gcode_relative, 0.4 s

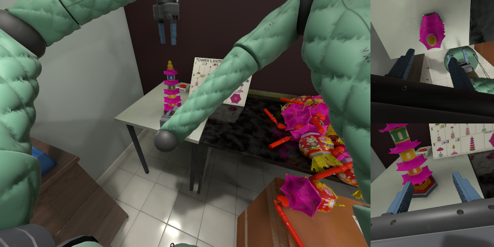R 633 120 129, 99 -1 -14, -1 -100 0, 74. L 795 190 406, 0 -1 -100, -59 -81 1, 64. Camera 147 16 476, 76 11 -64, 15 -99 0

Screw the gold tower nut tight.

T2 G91 G1 X0.8 Y0.2 Z22.4
